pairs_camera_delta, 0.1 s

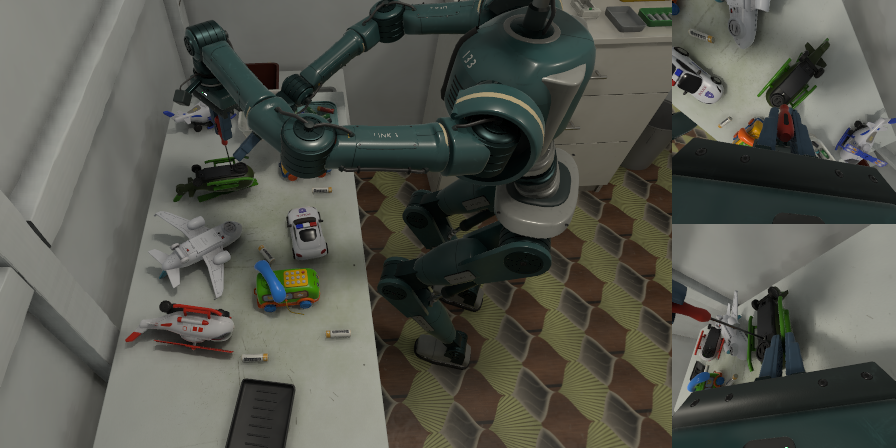R -235 -168 1133, -68 73 7, -29 -35 89, 6. L -246 -202 1018, -3 65 76, -70 -56 45, 17. Base. Camera 1614, 0 -62 -79

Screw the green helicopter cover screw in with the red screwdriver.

R: position x=+0 y=+0 z=+0 rotation rx=-0.1 ry=+0.1 rz=-0.1 grip=-6 | L: position x=+0 y=+1 z=+3 rotation rx=-0.5 ry=+18.8 rz=+21.5 grip=-8 | base forward=+0 left=+0 turn_left=+0.0
